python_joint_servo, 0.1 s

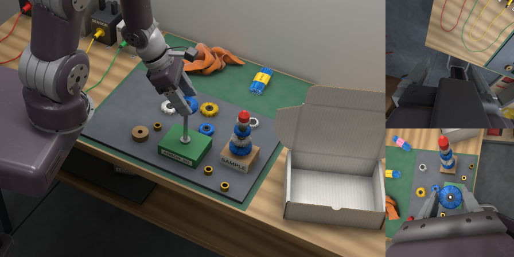R joints 15 16 48 109 -101 28 -13, 331 -369 187, 6 -49 -87, -99 -12 0, 56. L joints 8 26 7 102 0 44 -8, 458 243 317, 0 0 -100, 0 -100 0, 94. Torso joints 832. Base. Camera -748 -676 1229, 68 18 -71, 29 -96 3
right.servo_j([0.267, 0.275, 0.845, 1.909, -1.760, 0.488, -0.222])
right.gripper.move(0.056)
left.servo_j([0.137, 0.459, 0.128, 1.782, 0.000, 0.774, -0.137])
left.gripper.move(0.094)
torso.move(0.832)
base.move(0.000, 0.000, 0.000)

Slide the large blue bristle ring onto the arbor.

right.servo_j([0.268, 0.302, 0.906, 1.848, -1.814, 0.493, -0.163])
right.gripper.move(0.050)
left.servo_j([0.137, 0.458, 0.128, 1.783, 0.000, 0.774, -0.137])
